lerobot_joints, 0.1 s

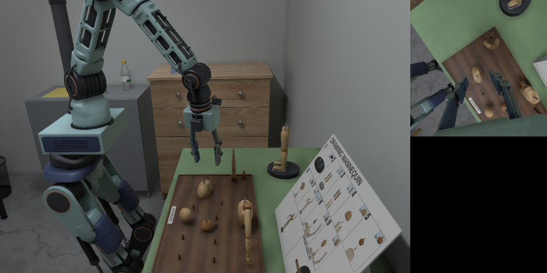R joints 38 28 20 116 1 37 -94, 445 -112 148, 6 17 -98, 95 -31 0, 62. Torso joints 384. Base. Camera 531 -1087 630, -8 92 -38, 100 7 -4
{"j1.pos": 38.1, "j2.pos": 28.4, "j3.pos": 19.8, "j4.pos": 116.4, "j5.pos": 1.3, "j6.pos": 37.0, "j7.pos": -93.8, "grip.pos": 45, "t1.pos": 384.4, "forward.pos": 0.0, "left.pos": 0.0, "turn_left.pos": 0.0}

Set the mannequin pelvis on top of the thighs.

{"j1.pos": 39.0, "j2.pos": 32.7, "j3.pos": 18.7, "j4.pos": 118.8, "j5.pos": -0.2, "j6.pos": 31.1, "j7.pos": -95.7, "grip.pos": 45, "t1.pos": 384.4, "forward.pos": 0.0, "left.pos": 0.0, "turn_left.pos": 0.0}
